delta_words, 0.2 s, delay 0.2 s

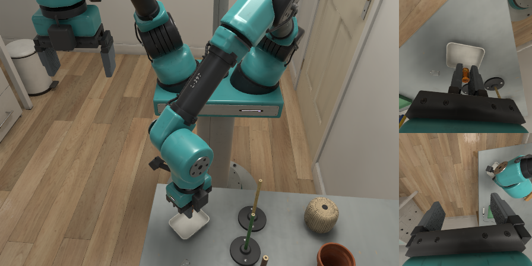R -215 317 503, 0 100 0, 100 0 -3, 94. L -22 668 429, 0 100 0, 74 0 67, 15. Camera 745, 0 70 72, 100 0 0

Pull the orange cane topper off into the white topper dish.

R right 0 L left 3 down 24 tipaway 0 close 15
